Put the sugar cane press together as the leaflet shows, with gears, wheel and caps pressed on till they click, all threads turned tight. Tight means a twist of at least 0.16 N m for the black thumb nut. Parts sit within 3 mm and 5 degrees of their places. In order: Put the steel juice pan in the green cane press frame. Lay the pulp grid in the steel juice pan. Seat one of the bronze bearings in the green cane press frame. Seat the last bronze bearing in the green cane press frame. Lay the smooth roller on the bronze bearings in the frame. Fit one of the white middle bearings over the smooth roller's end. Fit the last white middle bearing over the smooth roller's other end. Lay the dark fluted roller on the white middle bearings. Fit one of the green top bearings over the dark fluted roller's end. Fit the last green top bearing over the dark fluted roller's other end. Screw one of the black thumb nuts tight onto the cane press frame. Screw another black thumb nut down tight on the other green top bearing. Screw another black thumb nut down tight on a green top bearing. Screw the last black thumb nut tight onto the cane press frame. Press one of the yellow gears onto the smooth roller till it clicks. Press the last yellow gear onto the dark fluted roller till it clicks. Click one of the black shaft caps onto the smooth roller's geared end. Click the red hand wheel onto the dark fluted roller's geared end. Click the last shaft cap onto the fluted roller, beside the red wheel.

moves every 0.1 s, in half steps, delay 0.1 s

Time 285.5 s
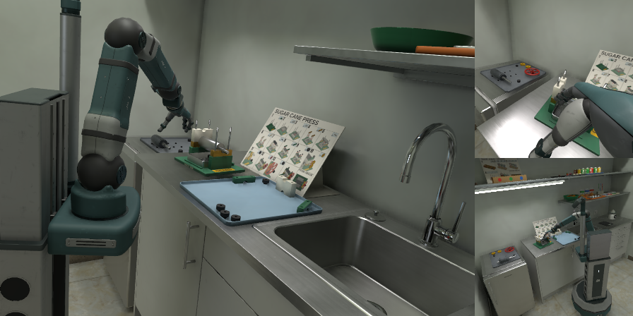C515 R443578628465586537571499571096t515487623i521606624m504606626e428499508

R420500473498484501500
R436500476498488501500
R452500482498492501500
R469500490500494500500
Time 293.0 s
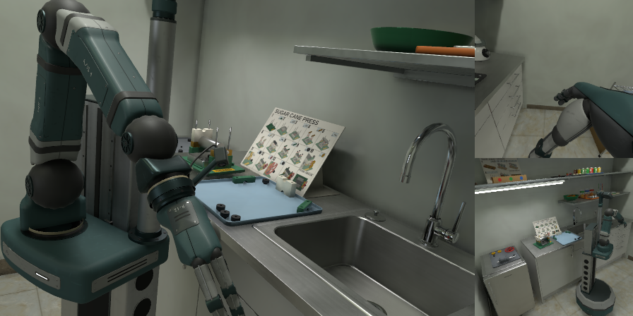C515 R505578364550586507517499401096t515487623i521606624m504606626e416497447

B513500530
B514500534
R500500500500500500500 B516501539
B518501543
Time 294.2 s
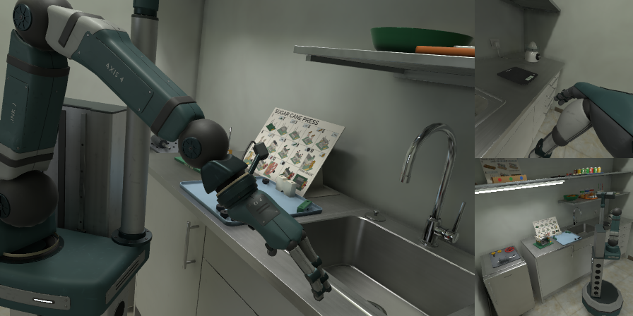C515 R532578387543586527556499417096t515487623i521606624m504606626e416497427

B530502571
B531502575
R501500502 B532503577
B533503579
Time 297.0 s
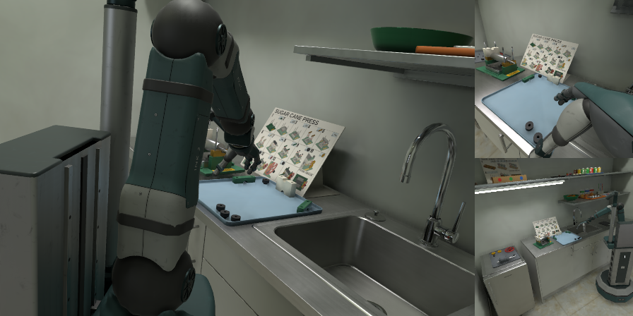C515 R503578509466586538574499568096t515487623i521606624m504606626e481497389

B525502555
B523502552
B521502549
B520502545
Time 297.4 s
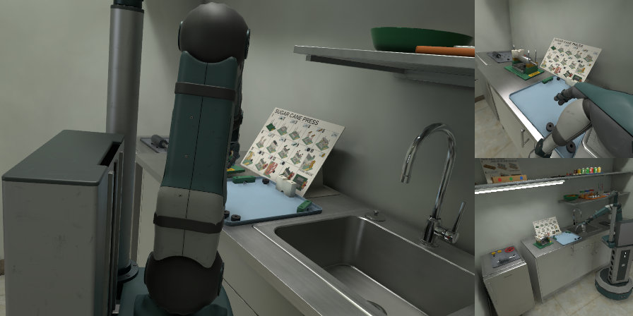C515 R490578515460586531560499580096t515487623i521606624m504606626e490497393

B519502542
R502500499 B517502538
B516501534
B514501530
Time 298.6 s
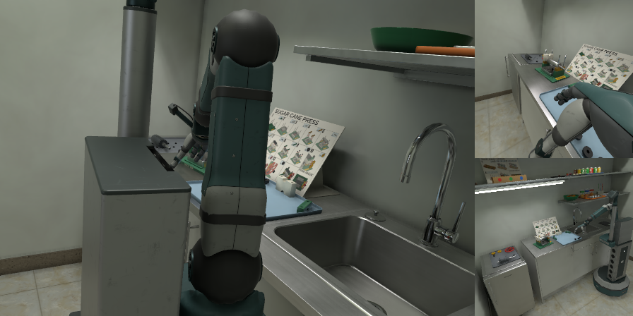C515 R471577519454586521539499592096t515487623i521606624m504606626e501497401

hold
R511504516503494491500 B500500500
R522508535503490483500
R531510552504486477500
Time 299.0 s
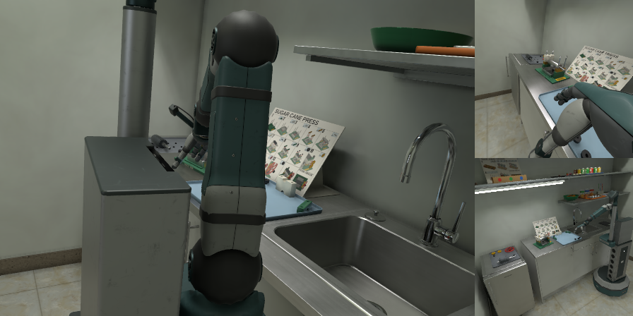C515 R472578521457588521537496593096t515487623i521606624m504606626e501498402

R536512559508482472500
R543514562507482470500
R546514561507482470500
R550514559507482470500
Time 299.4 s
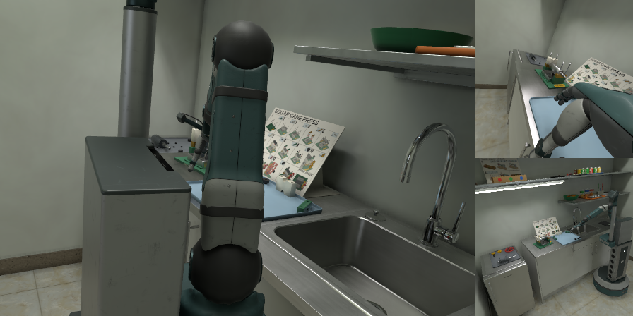C515 R481581534473594520523486596096t515487623i521606624m504606626e500500413

R550512557507482468500
R554512556505482469500
R554514556505484471500
R558514555505484471500
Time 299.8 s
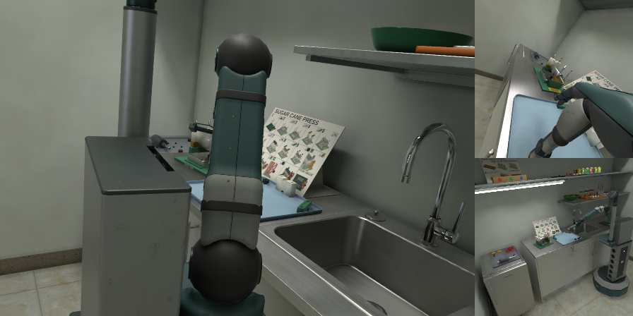C515 R492584546492597521505479598096t515487623i521606624m504606626e502504424

R559514553505482469500
R561514551503482469500
R563516549503484469500
R567516548503484469500
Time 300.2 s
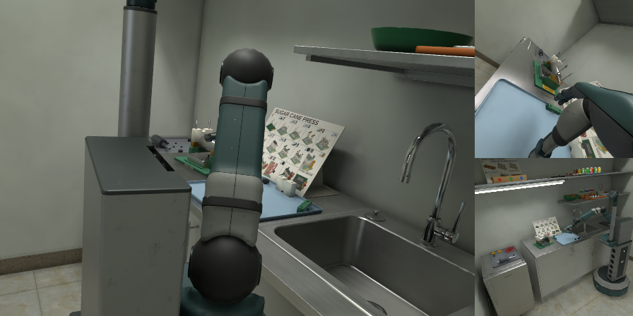C515 R505587558511597523488478597096t515487623i521606624m504606626e504510434

R567514548503484469500
R568514546501484467500
R570516543501484467500
R573516541501484467500
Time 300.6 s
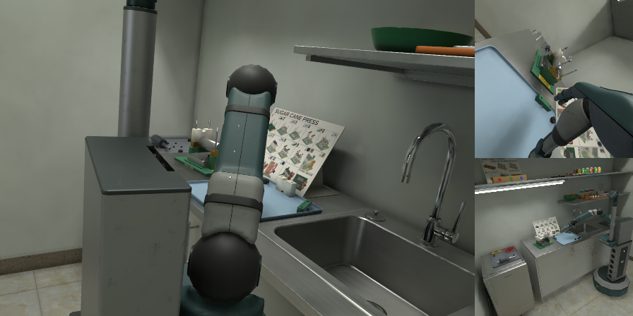C515 R520590568530592527471482594096t515487623i521606624m504606626e508517443

R573516541501484467500
R575516538499486470500
R573516535499486472500
R565512528500488474500
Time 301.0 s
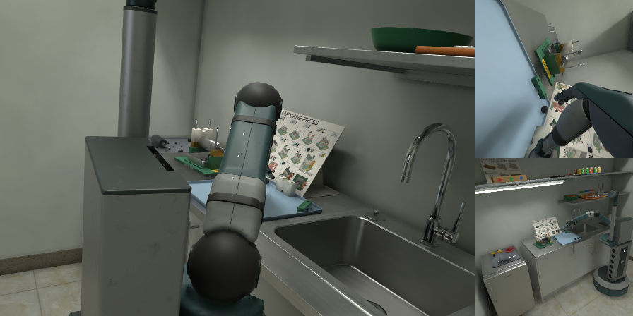C515 R536594577547583530458491590096t515487623i521606624m504606626e513525451

R556510521498490478500
R543508517499492482500
R532506513500494488500
R517502505501498494500
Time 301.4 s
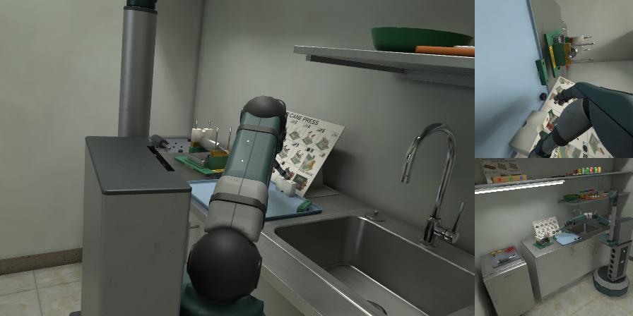C515 R547596582557575533450499587096t515487623i521606624m504606626e517532456

hold
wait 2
R502500500
hold
hold
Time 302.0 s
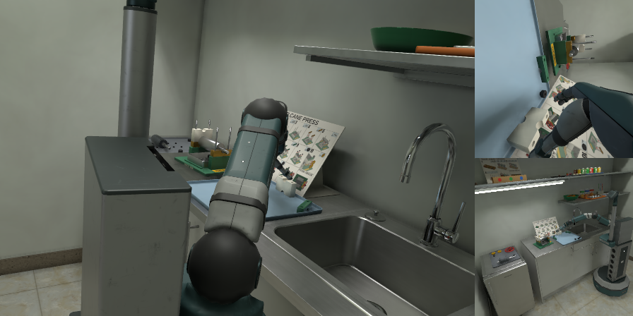C515 R548596582558574534450500587096t515487623i521606624m504606626e518533457

hold
Rt500497499i501506498m500507499
hold
hold
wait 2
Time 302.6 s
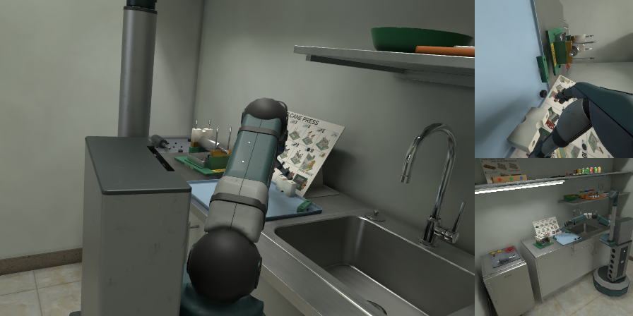C515 R548596582558574534450500587096t515485622i522611622m504613625e518533457

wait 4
R513518508
R527536514500502500500
R531544517500504500500
R527536516
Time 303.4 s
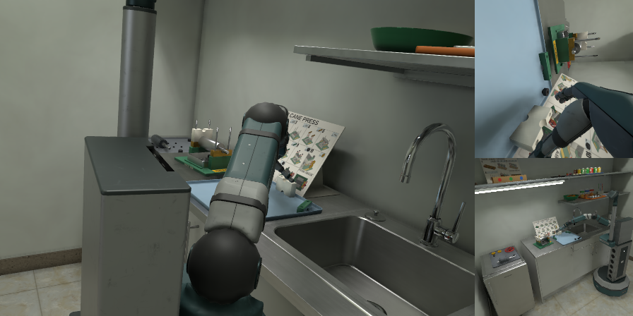C515 R551600584558574533451500587096t515485622i522612622m504613625e519537459

R524530512500502500500
R522524511500502500500
R513514506
hold
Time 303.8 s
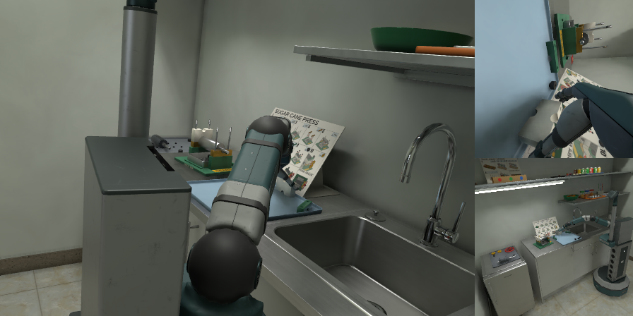C515 R556606587559574531453500588096t515485622i522612622m504613625e521544462

hold
hold
R500500500
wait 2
Rt500515503i499485504m500481501
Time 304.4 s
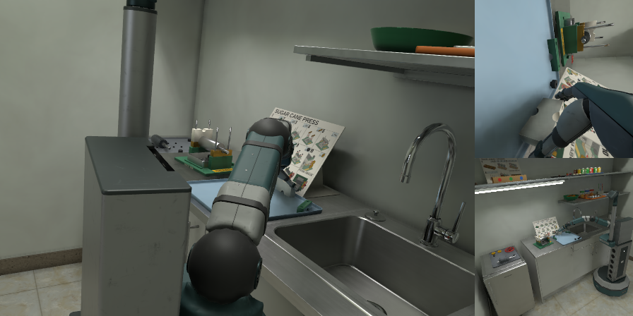C515 R557607587559574531453500588096t515485622i522612622m504613625e522545463

hold
Rt500509502
Rt500508502i500494502m500502500
Rt500525503i500485503m500497501
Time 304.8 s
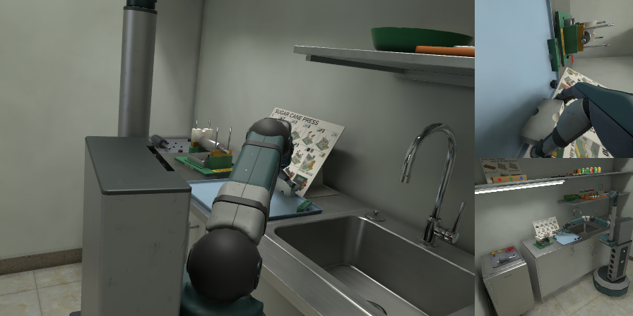C515 R557607587559574532453500588091t515493624i521599625m504598625e522545463

Rt501544499i499474502m500490500
Rt502548497i499468501m500485500
Ri499467501m500484500
Rt502543497
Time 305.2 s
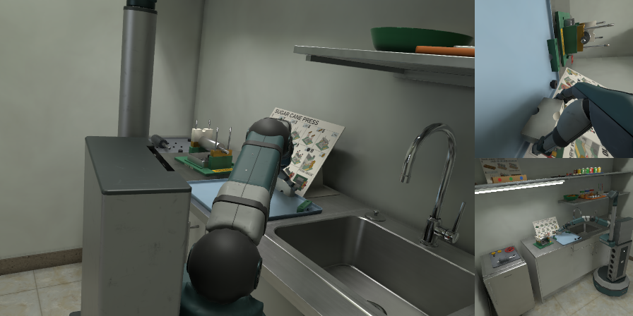C515 R557607587559574532453500588086t515499625i522600625m504600626e522545463

Rm500483500
R502498500
R502494500
hold
R500494500
hold
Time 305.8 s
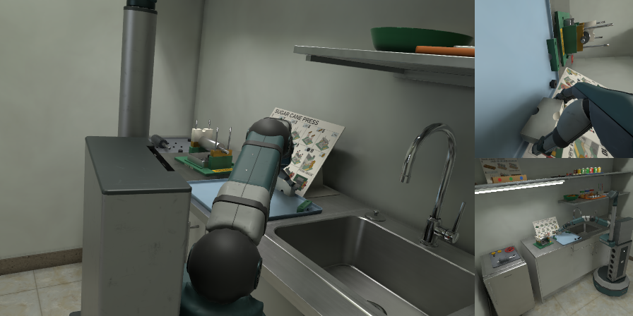C515 R557606587559574531453500588086t515499625i522600625m504600626e522544463

hold
hold
R500482498
R498466498
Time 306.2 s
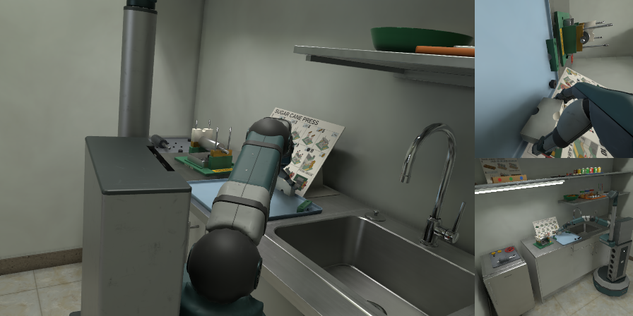C515 R557606587559574531453500588086t515499625i522600625m504600626e522544463

R481450493500498500500t503544497i498468501m500484500
R458442489500494500500
R432446483500492500500
R415456477500488500500
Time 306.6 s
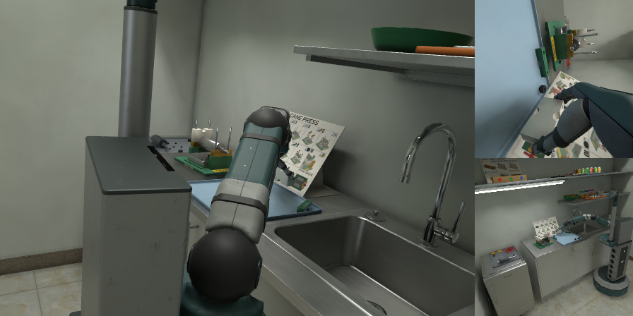C515 R551595585559574533450500587086t515499625i521600625m504600626e519539460

R407462475500488500500
R406462471498488500500
R407462466498488500500
R409462466500488500500
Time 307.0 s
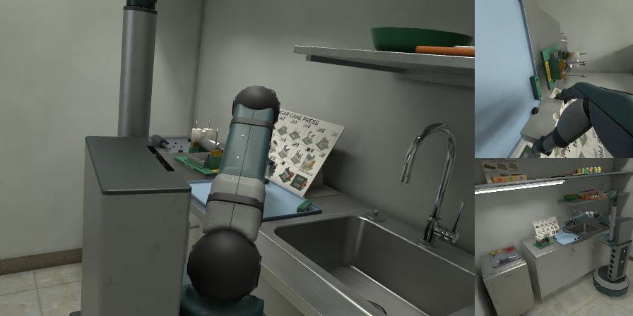C515 R531587580555574539442500582086t515499625i521600625m504600626e512527453

R409462464500488500500
R410460460498486500500
R412460456498486500500
R414460455500488500500
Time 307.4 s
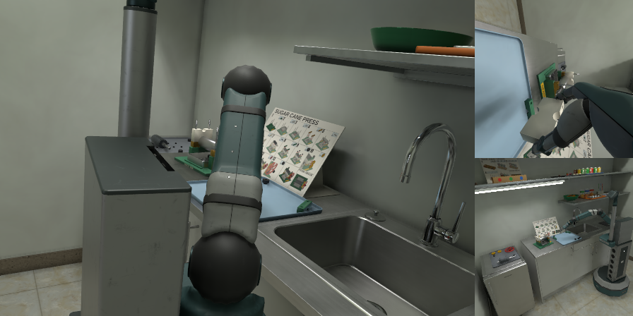C515 R512579572551574544435500576086t515499625i521600625m504600626e505517444

R415460453500488502500
R417460451498486500500
R421460450498486500500
R425462451498488500500
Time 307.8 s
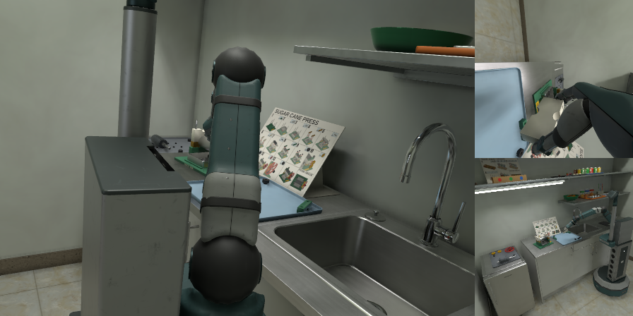C515 R494570562547574549427500569086t515499625i521600625m504600626e500510434

R436466456500490500500
R447470460500490500500
R460478468498492500500
R472484478
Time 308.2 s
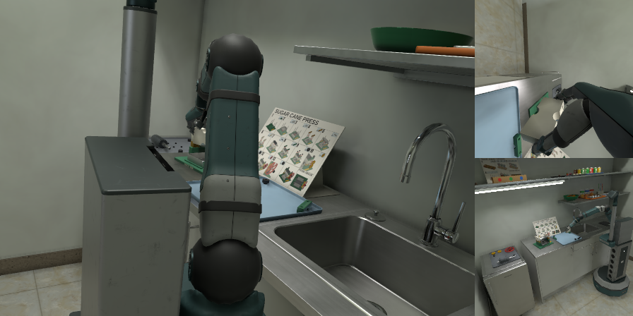C515 R482564553543574552422500563086t515499625i521600625m504600626e498505425

R484492488500498502500
R493496495
R498498498500500500500
hold
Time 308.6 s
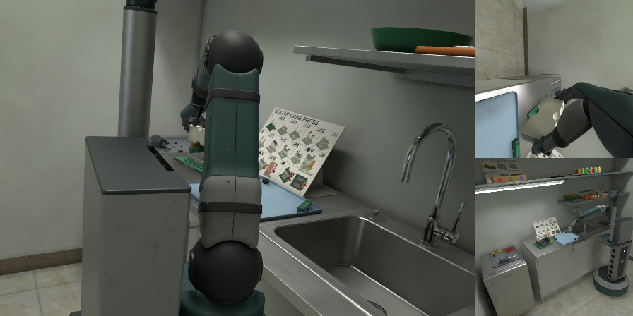C515 R479562551541574553421500562086t515499625i521600625m504600626e497504422

hold
B499500498
B497500493
B494500485
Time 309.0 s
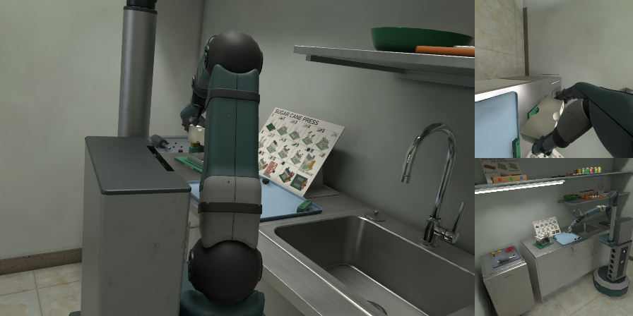C515 R479562551541574553421500562086t515499625i521600625m504600626e497504422

B491500476
R502498500 B488500468
B485501461
R502500500 B482501454
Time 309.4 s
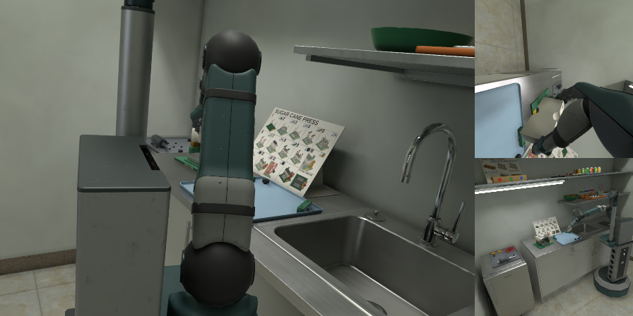C515 R488562549546574549426500568086t515499625i521600625m504600626e496504420

B479501449
B477501443
Rt503543497m500483500 B474501436
R502498499 B472502430
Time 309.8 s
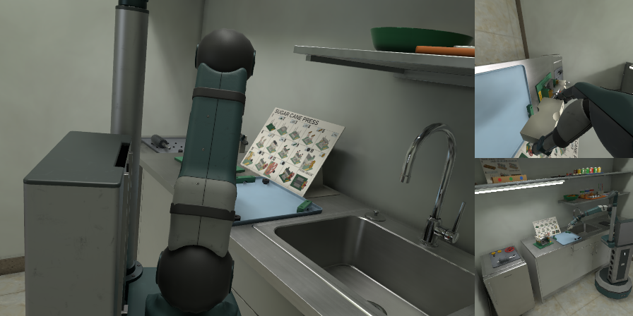C515 R507562544553574541438500579086t515499625i521600625m504600626e494504416

B471502426
B470502423
B468502421
B467503418
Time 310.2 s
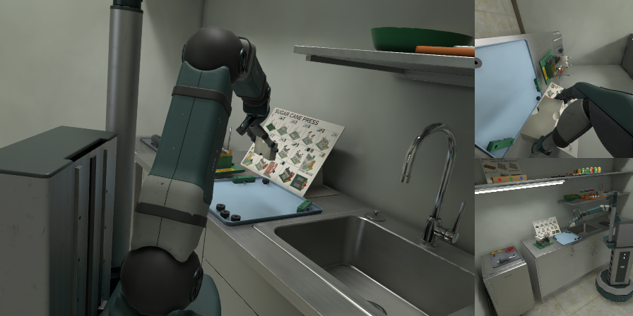C515 R531562533561574528458500591086t516499625i521600625m504600626e490504410

R500500497 B467503416
B467503417
B467503417
B467503418
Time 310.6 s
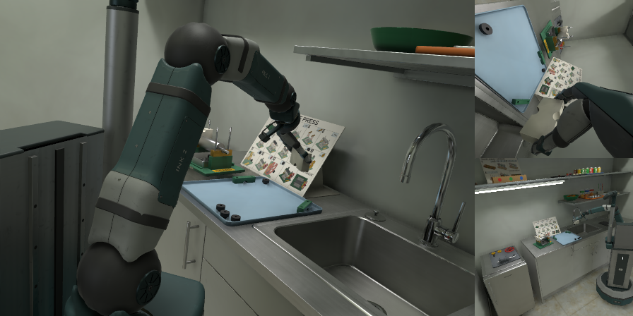C515 R554562513566574512482500598086t516499625i521600625m504600626e483504405

B468503420
B469503422
R500498500 B470502426
B472502430
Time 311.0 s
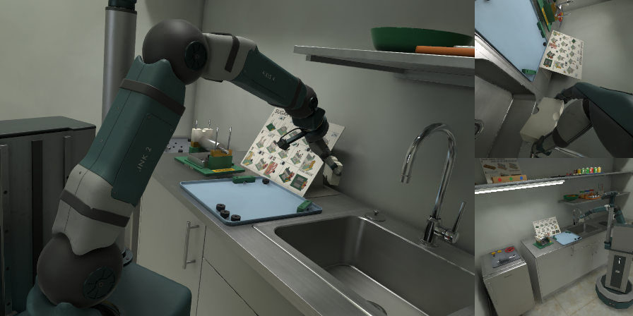C515 R570562490567574496506500600086t516499625i521600625m504600626e476504402

Rt501542497 B474502434
B476502439
B478502446
B481502452
